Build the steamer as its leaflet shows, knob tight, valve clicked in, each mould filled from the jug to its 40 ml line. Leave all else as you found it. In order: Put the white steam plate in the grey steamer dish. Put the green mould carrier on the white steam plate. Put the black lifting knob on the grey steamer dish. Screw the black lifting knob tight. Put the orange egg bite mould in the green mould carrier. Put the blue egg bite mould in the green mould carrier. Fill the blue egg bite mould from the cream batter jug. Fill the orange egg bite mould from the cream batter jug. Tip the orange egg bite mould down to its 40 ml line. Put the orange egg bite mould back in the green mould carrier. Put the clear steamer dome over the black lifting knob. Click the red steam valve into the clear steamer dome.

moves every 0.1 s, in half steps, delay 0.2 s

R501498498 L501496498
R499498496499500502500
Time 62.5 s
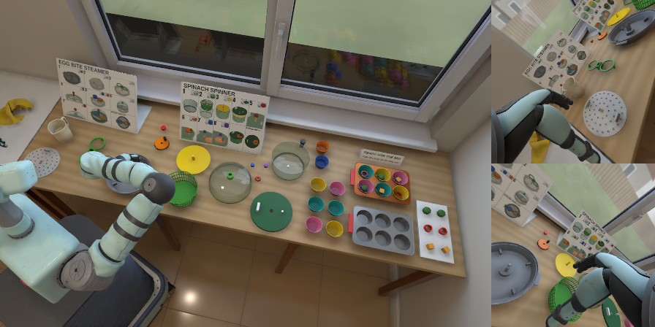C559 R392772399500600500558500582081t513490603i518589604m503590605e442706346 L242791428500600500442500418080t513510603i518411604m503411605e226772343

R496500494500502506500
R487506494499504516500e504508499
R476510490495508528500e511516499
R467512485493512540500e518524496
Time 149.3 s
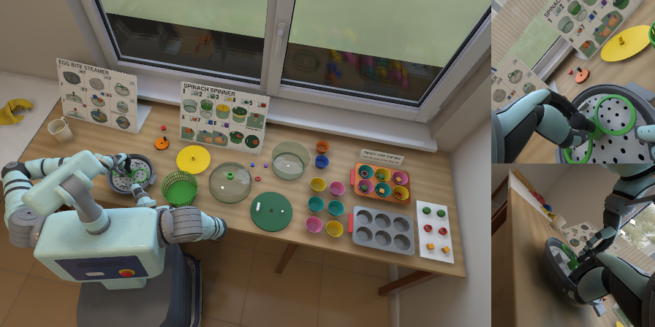C559 R385830403478591536454458578002t513533603i516548605m504548604e477814354 L373815426501600499478499402027t512481604i518440605m503442605e294764388

Rt500520491 Lm500505500
Lt500499500m501500500
Lt501494499i500505499m501503499
Lt502485496i499511497m501506497
Lt502477492i499516495m500509496
Lt502483494i499512497m500508497
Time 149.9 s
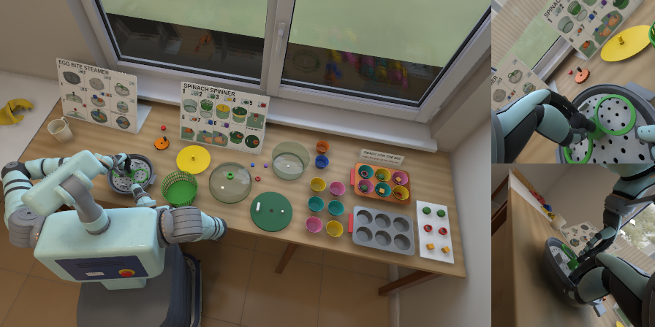C559 R385830403478591536454458578002t512533603i516548605m504548604e477814354 L373815426500600499478499402021t513478604i518441605m504445606e294764388

Lt502486496i500510498m500506498
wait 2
L501498498500522500500
L503498499500546500500
L501496498500554500500
L501498498500552500500t499484495i499512497
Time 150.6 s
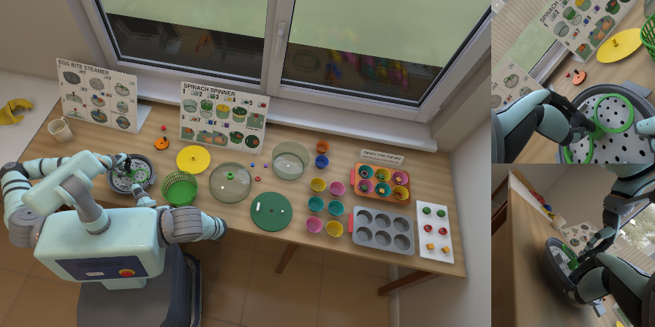C559 R385830403478591536454458578003t512533603i516548605m504548604e477814354 L373815426500600499467499406019t514477604i518442605m503447605e293763387

L503498497500532500500t497482494i500515496m501506498
Lt495480492i500517495m501506497
hold
Lt494479492i500519494m500508497
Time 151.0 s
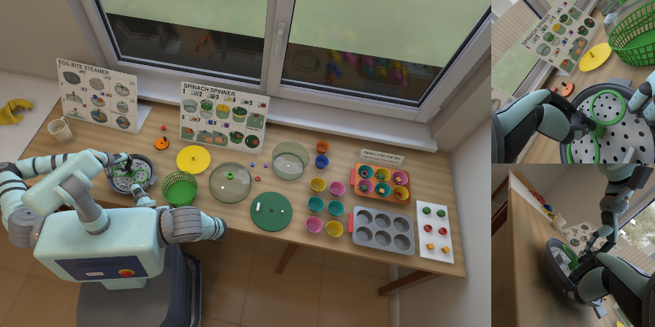C559 R384830403478591536454458579002t512533604i516547604m504548604e477814354 L373815426500600499441499419018t518475604i517441605m503448605e289760385

L501498496498506499500t493479492
L501498496498526499500
L501498496500542500500
L501498498500530500500t492479492
Rt501522490m500498499
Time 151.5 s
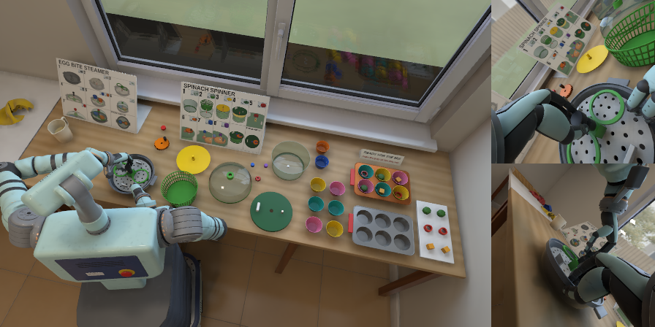C559 R384830403478591536454458578002t512533604i516547604m504548604e477814354 L373815426500600499435499424017t518475604i517441605m503449605e289759385

L502498494499504502500
Lt499482493i500520493m501502499
Lt503490496i500515496
Lt504500501i500503500m500499501
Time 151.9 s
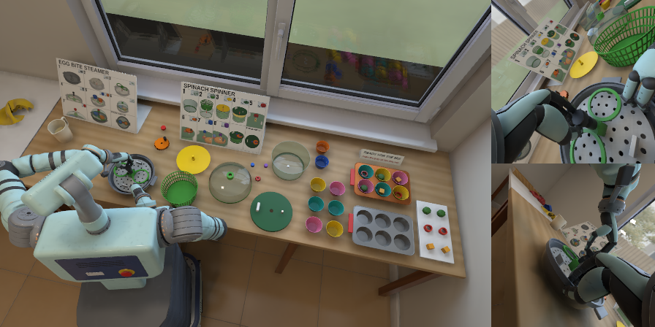C559 R385830403478591536454458579002t512532604i516546604m504547604e477814354 L373815427500600499425499433008t507469602i517442605m503454603e288757385

Lt504505502i500496501m499498501
Lt504505501i500495500m499497500
Lt504505501i500495500m500497500
Lt505505501i500496500m500497500
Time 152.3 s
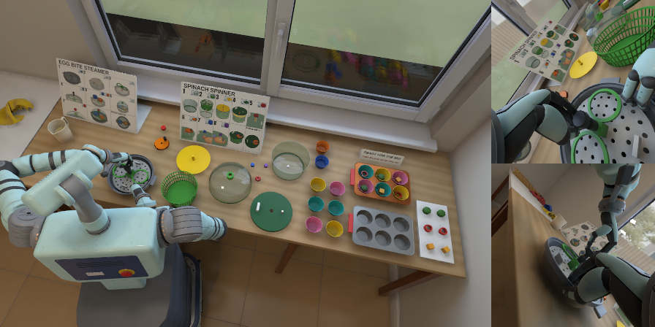C559 R385830403479591536454458579003t512532604i516546604m504547604e477814354 L373815427500600499425499434007t505469602i517443605m504454603e288757385

Lt507508502i500494500m500492501
Lt510515502i500492500m500485501
Lt513516502i500495500m500487501
Lt514513501i500499500m500491501
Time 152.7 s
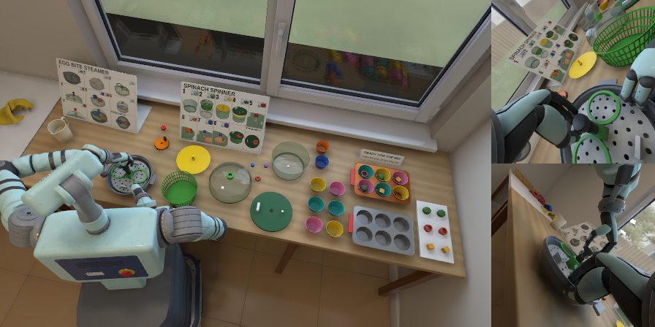C559 R385830403479591536454458579002t511532604i516546604m504548604e477814354 L373815427500600499425499434019t502475602i517437605m503449603e288757385

Lt507506501i500502500
Lt499499501
Lt496496500
Rt504521490 Lt496496500
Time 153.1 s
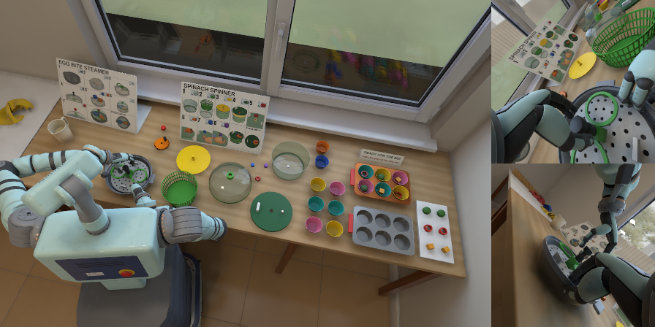C559 R385829403478591536454458578002t511533604i516547604m504548604e477814354 L373815426500600499425499434044t517492604i517433605m503435605e288757385

hold
hold
hold
hold
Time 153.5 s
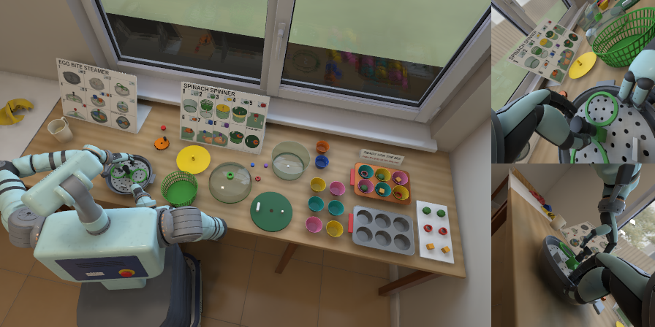C559 R385829403478591536454458578002t512533603i516547604m504549604e477814354 L373815426500600498425499434040t513487605i517434605m503435605e288757385

L502496501
hold
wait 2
L496496492503500499500
L492496487
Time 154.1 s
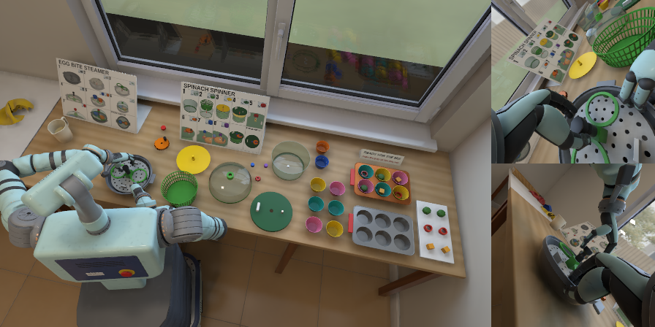C559 R385829403478591536454458578002t512533603i516547604m504549604e477814354 L373815427500600498425499434040t513487605i517434605m503435605e288757385

L496496488
hold
L501498498
Lt500497500i501503500m500502500
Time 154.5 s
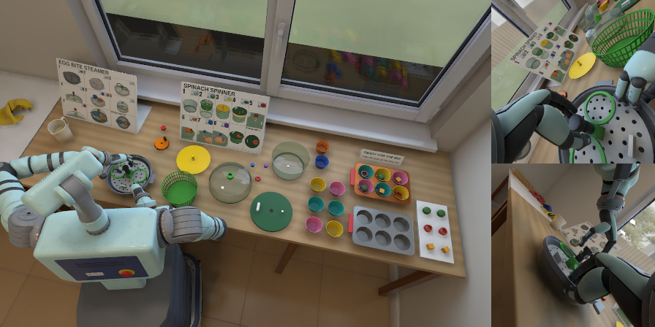C559 R385829403478591536454458578002t512533603i516547604m504549604e477814354 L372815425500600500425500434040t513487605i517434605m503435605e287757384

Lt500495500i501505500m500504500
Li500505500m500504500
Lt500495500i500505500m500504500
Lt500496500i500505500m500504500
Lt500496500i500505500m500504500
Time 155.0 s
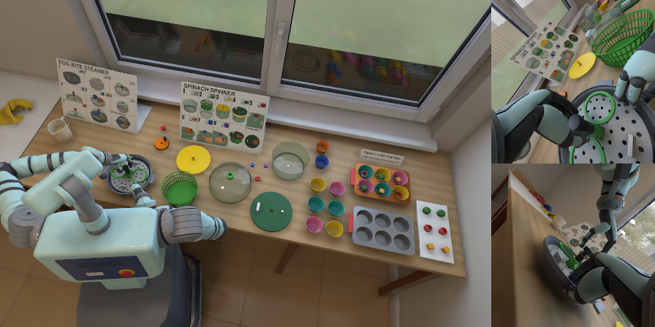C559 R385829403478591536454458578002t512533603i516547604m504549604e477814354 L372815425500600499425500434031t513483605i518439605m503439605e287757384

Lt500495500i500505500m500504500
Lt500495500i499500500m500504501
Lt500500499i500499500m500502501
Lt500494498i500506498m500501499
Lt501488497i500511497m501503498
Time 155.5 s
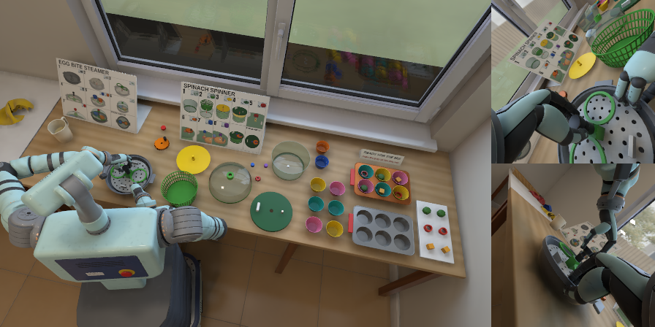C559 R385830403478591536454458578002t512533603i516547604m504549604e477814354 L372815425500600499425500434023t513479605i518443606m503443606e287757384

Li500509498
hold
Li499508498m500503499
hold
Lt501489497m500504499
Lt501488497i499509498
hold
Lm500504498
Lt501487496i500510497
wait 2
L501498498502524501500t501486496
L501498498502548501500
L499498497500556500500i499510497
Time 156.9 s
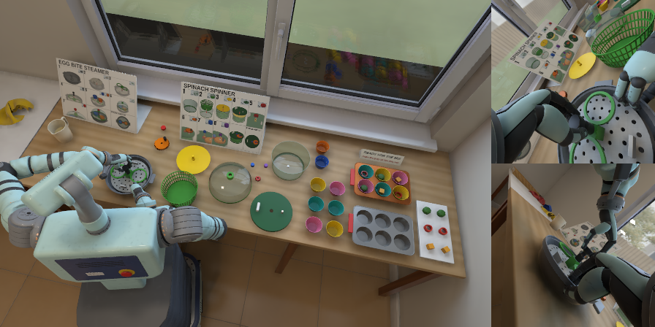C559 R385829403478591536454458578002t512533603i516547604m504549604e477814354 L372815425500600499425500434020t513478604i518445605m503444605e287757384

L501496498500554500500t498485496i499511497m501504499
L501496498500534500500
Rt504520491
Lt494487496i500511496m500505498
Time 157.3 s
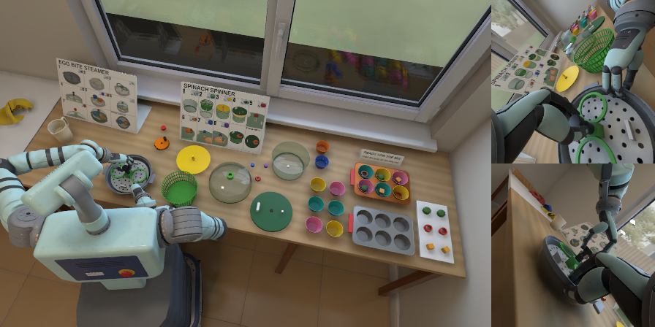C559 R384829403478591536454458578002t512533603i516547604m504549604e477814354 L372815425500600500406500467019t517476604i518445605m503444604e287753385

hold
L501498498500504500500t494484495i500513496m500506498
L501498498500522500500t494482494i499513496m501506498
L500498500500538500500m501507498
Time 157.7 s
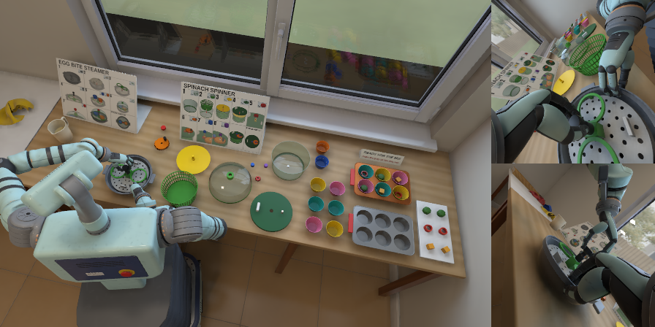C559 R384829403478591536454458578002t512533603i516547605m504549604e477814354 L372815425500600500404500471018t517476604i518445605m503444604e288753386

L500496500500528500500t494482494
L500496500500512500500t493483494
hold
hold
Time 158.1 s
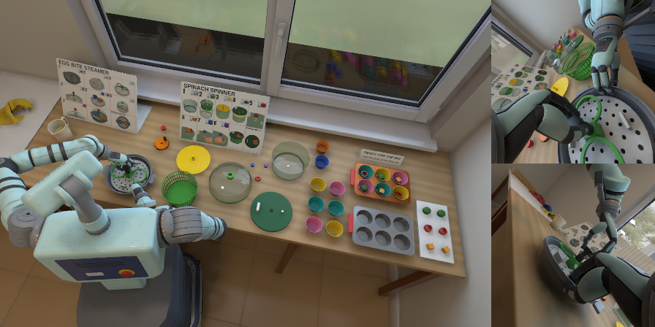C559 R384829403478591536454458578002t512534603i516548605m504549605e477814354 L372815425500600500401500489017t517475604i518446605m503444605e289754387

Rt503515494i500489496 Lt495487496i500510497m501505498
Rt501505499i500496499m500499500 Lt498496499i500503499m500502499
Rt500499500i500501500m500501500 Lt500501500i500499500m500499500
Ri500501500m500501500 Lt499501500i500499500m500499500
Rt500499500i500502500m500502500 Lt499502500i500499500m500498500
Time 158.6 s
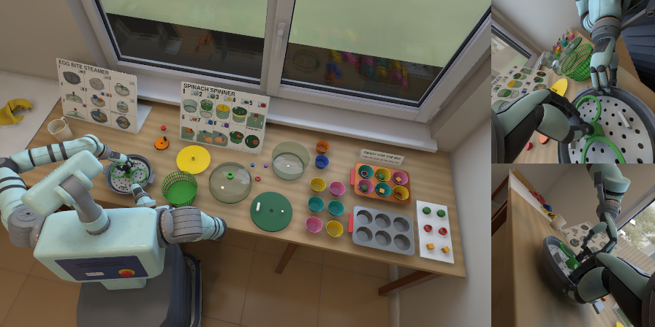C559 R384829403478591536454458578004t512532604i516548605m504550605e477814354 L372815425500600500400500491018t518476604i518445605m503444605e289754387

Rt500499500i500502500m500502500 L501498498t499502500i500498500m500498500
Rt500493500i500505500m500506500 Lt498506500i499494500m500494500
Rt501490500i500506500m500506500 Lt496508500i499491500
Rt501491500i501505500m500504500 Li500493500m501496500
Rt500495500i501503500 Lt497504500i500497500m501498500
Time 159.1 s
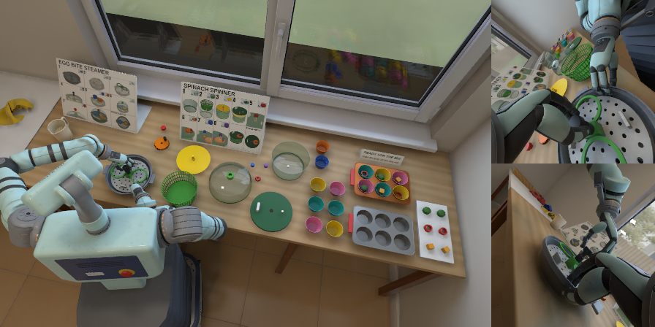C559 R385829403479591536454458578011t512529604i516552605m503553605e477814354 L372815425500600500400500491026t518479604i518441605m503440605e289754387

hold
Lt498501500
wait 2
R504472501e498498512 L501472498
R509448510499500497500e497494520 L501450498
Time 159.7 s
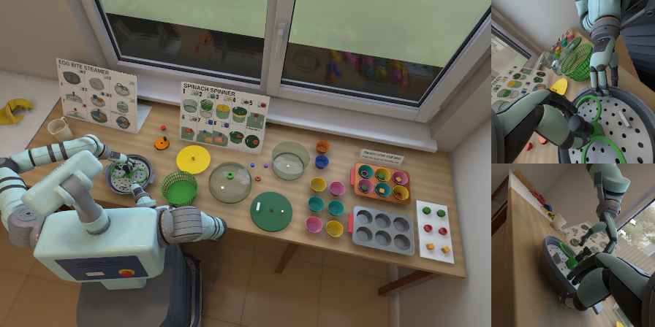C559 R385829403479591536454458578024t512521604i517557605m503557605e477814354 L372815425500600500400500491038t513486604i517435605m503436605e289754387

R532444532493500496500e508486532 L501446498502500501500
R553452556486500491500e523476546 L501454498
R565460570482500490500e530466556 L503472499499500502500
R568464574482500490500e535458558 L503488499
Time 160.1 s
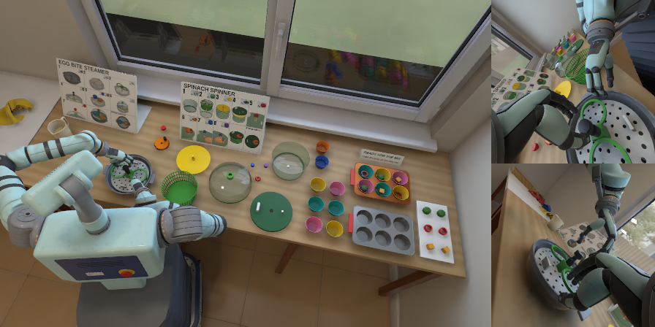C559 R388821407480592534454461580024t512521604i517557605m503557605e477812358 L372807425500600500400500491038t513486604i517435605m503436605e288749387

R568466574483500488500e537452559
R568464574483502488500
R567464571482502490500
R567464571482500490500
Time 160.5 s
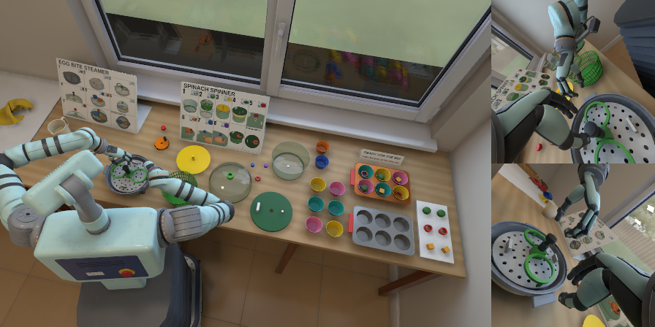C559 R403814422488597521451476584024t512521604i517557605m503557605e485803370 L372803425499600500400499491038t513486604i517435605m503436605e288747387

R565464570482500490500
R562468565484500490500
R549474550488500492500
R533480534491500495500
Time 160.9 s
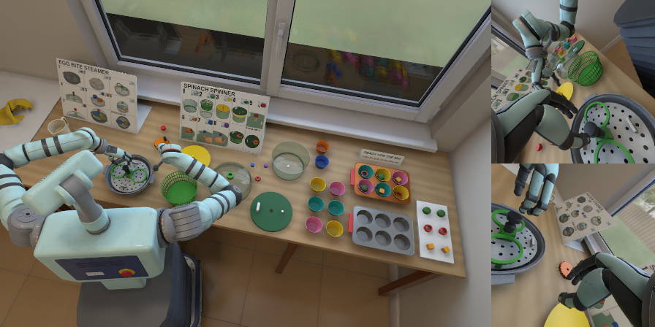C559 R418807438496600507450492586024t512521604i517557605m503557605e492791381 L372803425500600500400500491038t513486604i517435605m503436605e288747387

R518488516
hold
hold
hold
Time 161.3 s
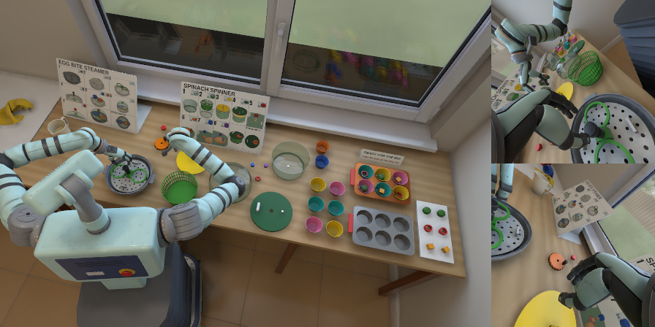C559 R426803447500600500449500586024t512521604i517557605m503557605e495784386 L372803425500600500400499491038t513486604i517435605m503436605e288747387

hold
hold
B499496500
B497488500
R503496497500500500500 B495479500
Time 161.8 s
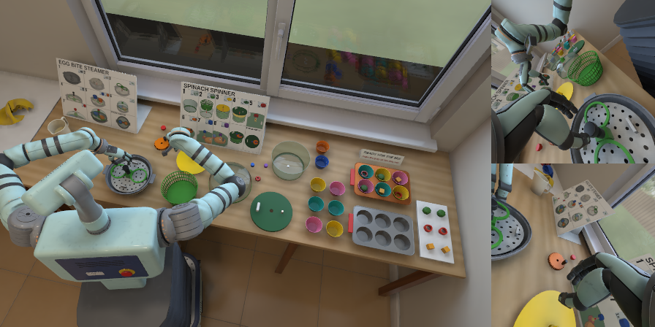C559 R426803447500600500449500586024t512521604i517557605m503557605e495784386 L372803425499600500400499491038t513486604i517435605m503436605e288747387

R509498497 B492471500
B490463499
B489456499
B487450499
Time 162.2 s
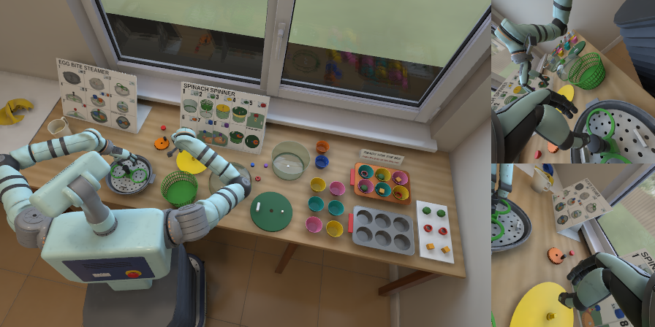C559 R436803445500600500449500586024t512521604i517557605m503557605e508784383 L382804423500600500400500491038t513486604i517435605m503436605e301747385

B485445499
B485441499
B484437499
B483435499
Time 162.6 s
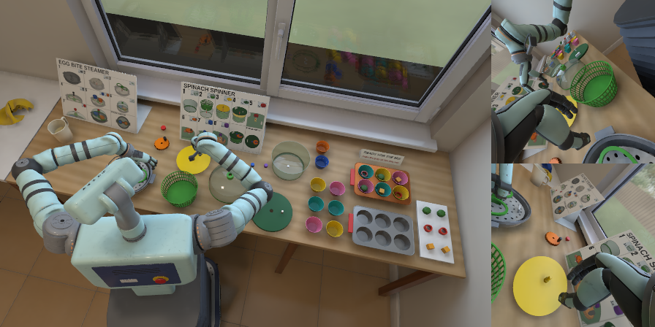C559 R456803441500600500450500586024t512521604i517557605m503557605e525784379 L403804419500600500400500491038t513486604i517435605m503436605e319747381

B483434499
B483433499
B483434499
B483437499
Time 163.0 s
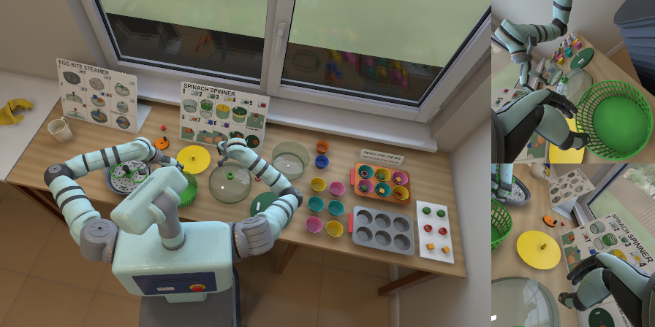C559 R486803434500600500450500587024t512521604i517557605m503557605e554784373 L432803413499600500400499491038t513486604i517435605m503436605e348747376

B484440499
B486444499
R496496499 B487450500
B488456500
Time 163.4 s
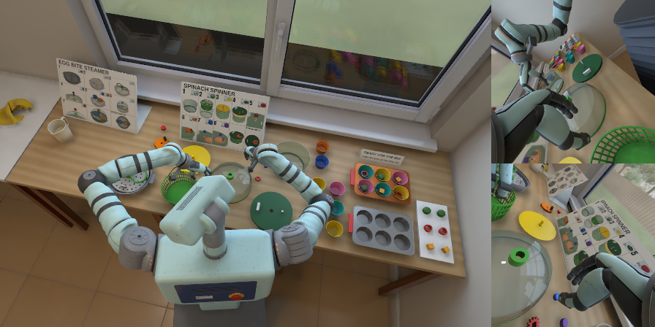C559 R515803428500600500450500587024t512521604i517557605m503557605e583784367 L461803407499600500400499492038t513486604i517435605m503436605e376747370

B490462499
B492470499
B494478500
B497486500
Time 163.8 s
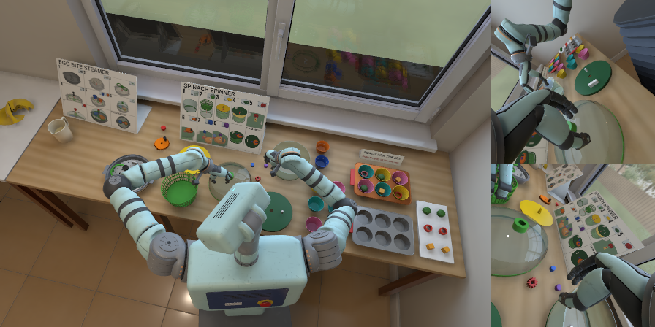C559 R537803424500600500450500587024t512521604i517557605m503557605e606784362 L484803402499600500400499492038t513486604i517435605m503436605e400747365

hold
hold
hold
hold
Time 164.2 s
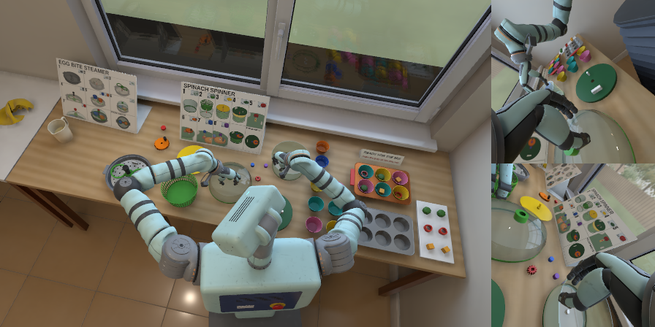C559 R543803423500600500450500587024t512521604i517557605m503557605e610784362 L489803401499600500400499492038t513486604i517435605m503436605e404747364

hold
hold
hold
hold
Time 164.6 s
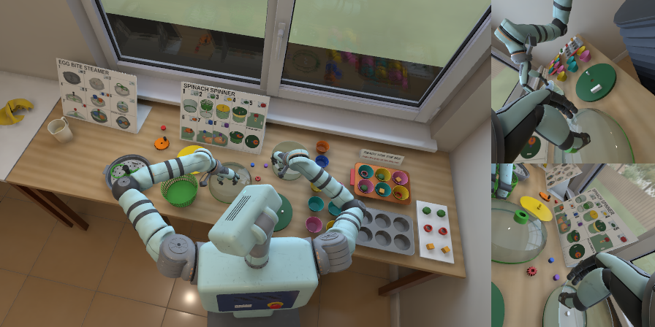C559 R541803423500600500450500587024t512521604i517557605m503557605e610784361 L488803401500600500400500492038t513486604i517435605m503436605e404747365

hold
R519496513500510500500t500494500i500507500m500507500
R543496529500520500500t500489500i500512500m500512500
R565498545500528500500t500484500i500516500m500516500
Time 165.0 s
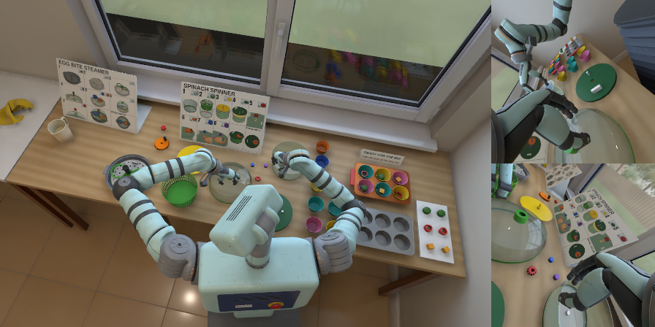C559 R542803423500600500450500587024t512521604i517557605m503557605e610784361 L488803402500600500400500492038t513486604i517435605m503436605e404747365

R579498554500534500500t500482500i500517500m500517500
R582496557500538500500t500482500i500515500m500517500
R583496560501538498500i500510500
R585496562503538499500i500506500
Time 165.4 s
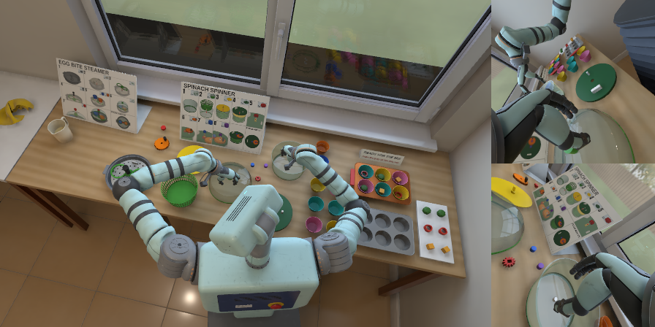C559 R555803432499600499469500595057t512505604i517574605m503574605e613781361 L488803401499600500400499492038t513486604i517435605m503436605e404747365

R585500560503538499500
R583508560501538498500
R581516559501538498500
R578528556503538499500
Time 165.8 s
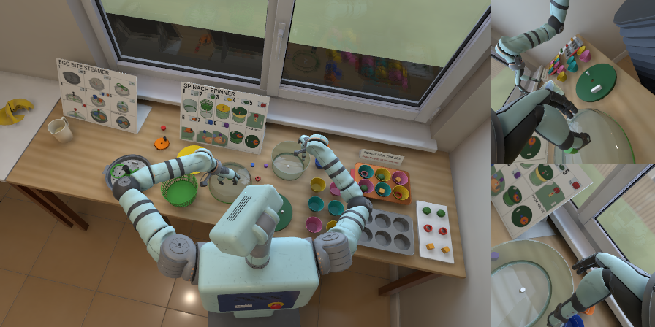C559 R573803446499600499497501600080t512493604i518586605m503585605e614778362 L488803402499600500400499492038t513486604i517435605m503436605e404747364

R576536555503536499500
R573542552501534498500
R568544548501532498500
R553534537503526499500
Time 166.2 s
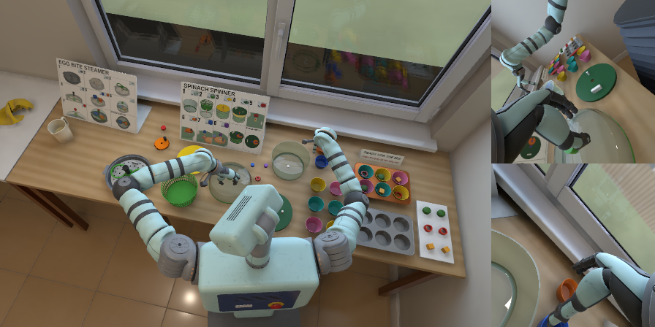C559 R591810459499600499525501597080t512493604i518586605m503585605e610776367 L488803402499600500400499492038t513486604i517435605m503436605e404747364

R536522525503520499500
R519510513
hold
hold
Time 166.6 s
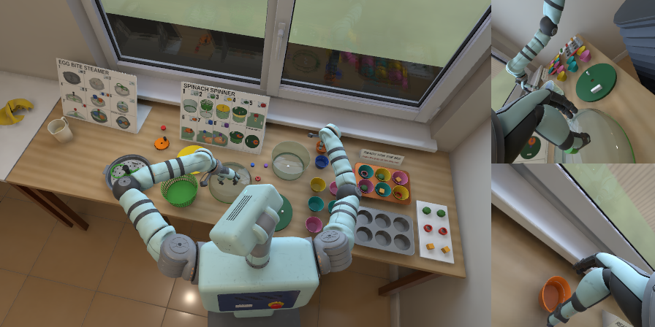C559 R603818468499600499544501590080t512493604i518586605m503585605e603773373 L488803402499600500400499492038t513486604i517435605m503436605e404747364

hold
hold
hold
hold
R497496495
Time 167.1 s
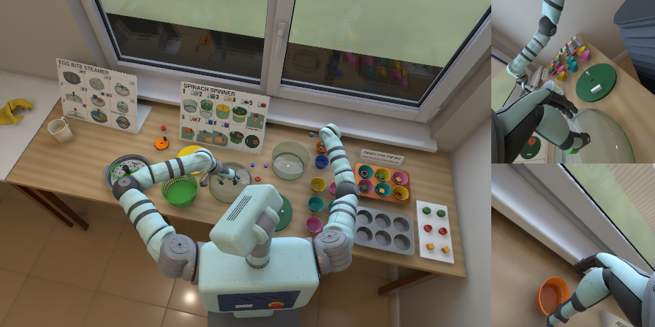C559 R604819469500600500545501589080t512493604i518586605m503585605e602773373 L488803402499600500400499492038t513486604i517435605m503436605e403747364

hold
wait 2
R502514494
R503530492501502498500
R503532492
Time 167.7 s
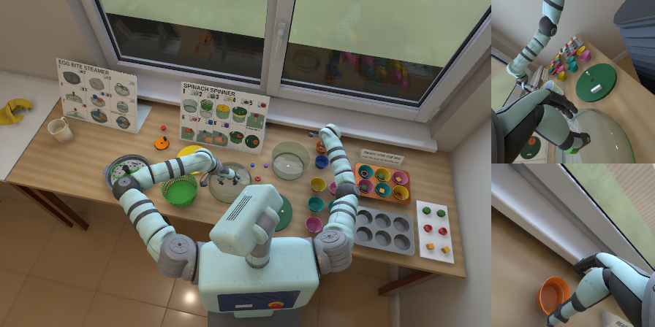C559 R604819469500600500545500589080t512493604i518586605m503585605e602773373 L488803402499600500400499492038t513486604i517435605m503436605e403747364

R502530494
R501528496
R499522496
R497512495
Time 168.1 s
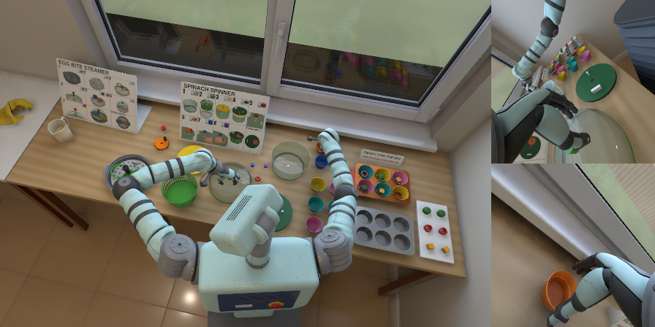C559 R604826468500600500545500589080t512493604i518586605m503585605e601775373 L488803402499600500400499492038t513486604i517435605m503436605e403747364

hold
hold
Rt501503500i500499500m500497500
Rt501506500i500497500m500495500
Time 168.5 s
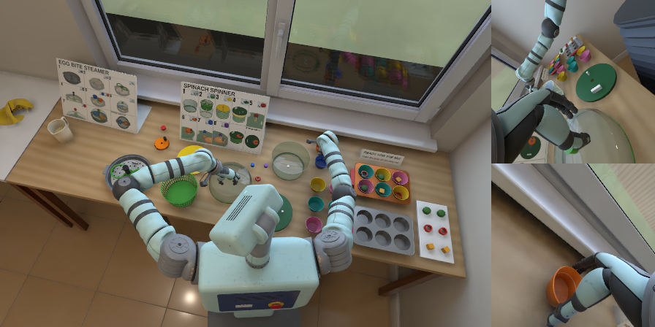C559 R604830468500600500545500589080t512493604i518586605m503585605e600776373 L488803402499600500400499492038t513486604i517435605m503436605e403747364

Rt500505500i500497500m500495500
Rt500505500i500496500m500495500
Rt500505500i500496500m500495500
Rt500505500i500496500m500495500
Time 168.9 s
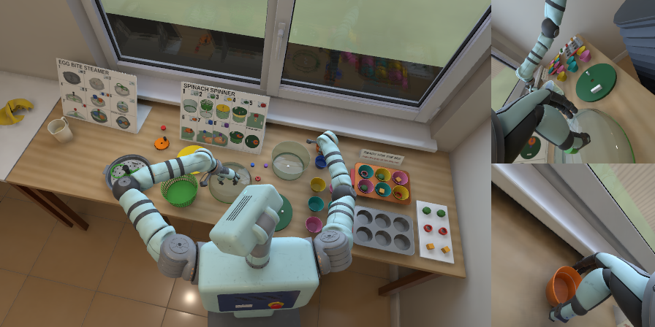C559 R604830468500600500545500589069t513499605i517581606m503580605e600776373 L488803402499600500400499492038t513486604i517435605m503436605e403747364

Rt500505500i500497500m500495500
Rt500505500i500497500m500495500
Rt499500500i500497500m500500501
Rt500501500i500501500m500499500
